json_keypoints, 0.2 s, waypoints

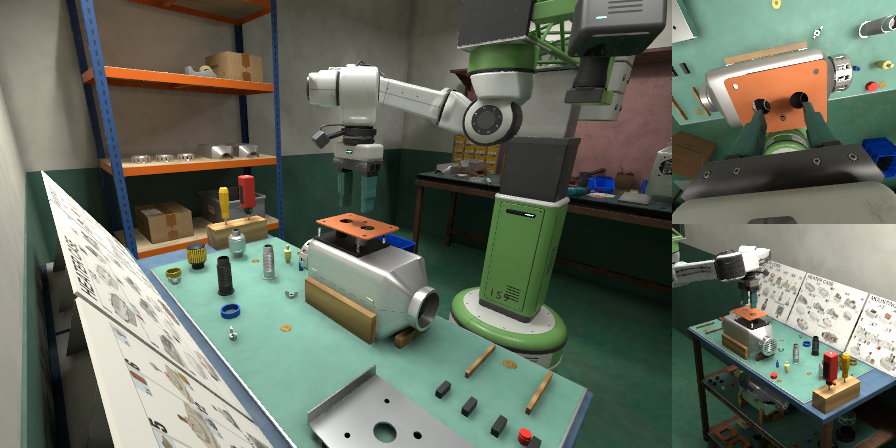R 666 -116 245, 0 0 -100, 0 -100 0, 52. Base. Camera 1145 339 407, -65 -70 -30, -74 68 2
{"arm": {"points": [666.0, -115.6, 364.5, 665.6, -79.5, 244.5, 665.5, -151.9, 244.5]}, "base": [0.0, 0.0, 0.000]}

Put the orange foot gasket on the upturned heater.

{"arm": {"points": [665.6, -116.4, 364.6, 665.3, -80.0, 244.7, 665.2, -152.4, 244.6]}, "base": [-6.7, -17.3, 0.000]}
